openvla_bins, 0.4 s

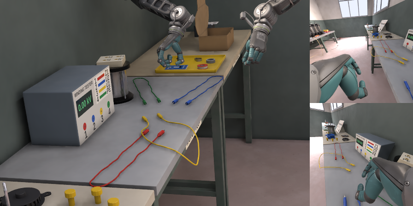R 72 -137 2000, 28 96 -10, -90 22 -38, 12, tips 17 28 107, 18 66 107, 6 44 75, -10 40 66. L 337 -143 1945, -39 88 28, 0 -30 95, 11, tips 17 -28 106, 17 -66 108, 6 -43 75, -10 -40 66. Base. Camera 1422, -9 -95 -31

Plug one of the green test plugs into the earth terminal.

132 123 145 121 125 125 33 128 128 128 128 128 128 128 128 128 128 128 128 128 127 129 128 127 129 30 128 128 128 128 128 128 128 128 128 128 128 128 128 128 128
